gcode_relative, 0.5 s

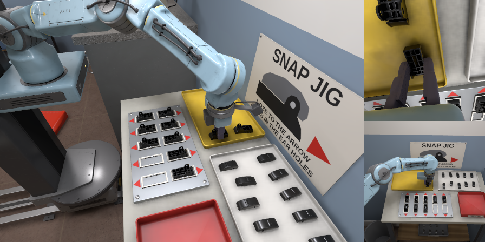R 622 -446 23, 9 0 -100, -2 -100 0, 21. Camera 431 -810 442, 16 72 -68, 97 -23 -2

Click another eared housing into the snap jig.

G91 G1 X-19.3 Y-3.9 Z28.4 A0.0 B0.0 C0.0 S0.0
